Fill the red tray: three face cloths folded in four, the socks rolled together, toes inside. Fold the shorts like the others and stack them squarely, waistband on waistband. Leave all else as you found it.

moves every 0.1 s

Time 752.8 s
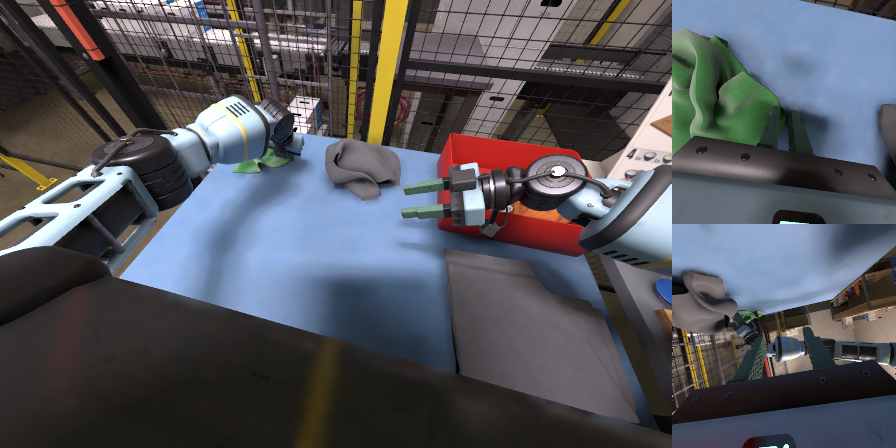C555 R537583329413544522475500403052e629547255 L461620412493589545597517480008e430556320 E514554

L498501500
L498501501500500500495
L498501501
hold
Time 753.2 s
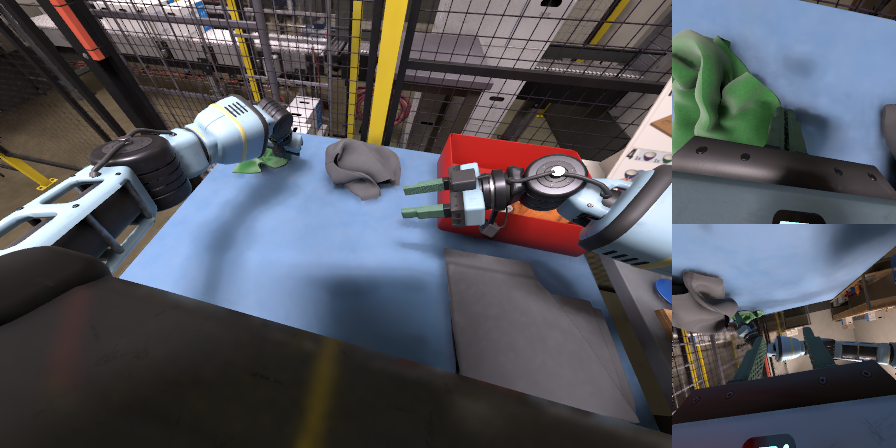C555 R537583329413544522475500403052e629547255 L461620412493589545597517480003e430556320 E514554

hold
hold
L499497499
L498492499
L497488499
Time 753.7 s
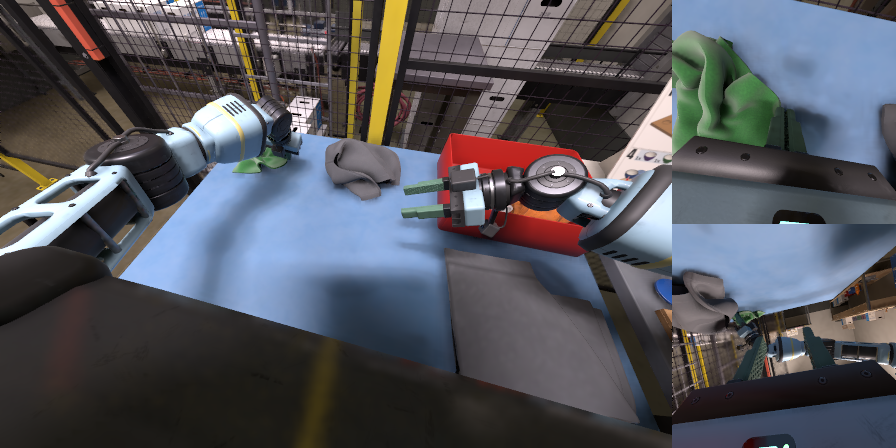C555 R537583329413544522475500403052e629547255 L460619412493589545597517480003e428556320 E514554

L497487499
L498488500
L497488499
L495485497500501499500
